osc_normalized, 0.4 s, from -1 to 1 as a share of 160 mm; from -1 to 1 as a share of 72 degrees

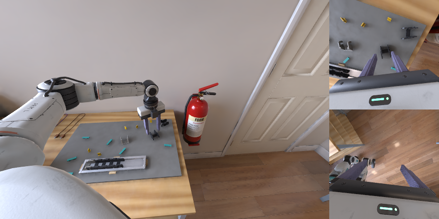R 341 -378 293, 0 0 -100, 0 -100 0, 128. L 500 339 67, -1 0 -100, 87 -49 -1, 54. Base. Head 31 37. Camera 144 45 558, 68 42 -60, 52 -85 0

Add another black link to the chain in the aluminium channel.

[0.000, 0.000, 0.000, 0.000, 0.000, 0.000, -1.00, 0.033, -0.006, -0.033, -0.002, -0.005, 0.036, 0.15, 0.000, 0.000, 0.000, 0.000, 0.000]
